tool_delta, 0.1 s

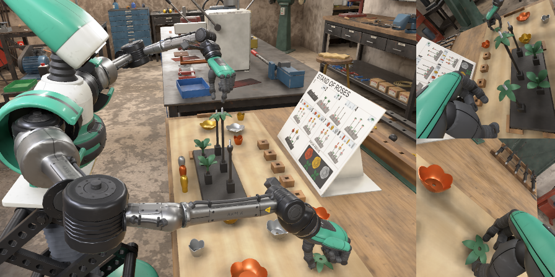R 231 570 532, 4 100 1, 97 -4 22, 22, tips 15 21 125, 15 73 125, 7 43 74, -10 40 66, -22 39 59. L 21 372 1087, -8 99 -8, -60 2 80, 22, tips 15 -21 125, 15 -73 126, 6 -44 74, -10 -40 66, -22 -39 59. Base. Camera 598, -2 44 90, 100 4 0

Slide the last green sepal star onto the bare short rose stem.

R500500501500500500499t500500500i500500500m500500500r500500500l500500500 L467541508501496483499t500500500i500500500m500500500r500500500l500500500 B500500500
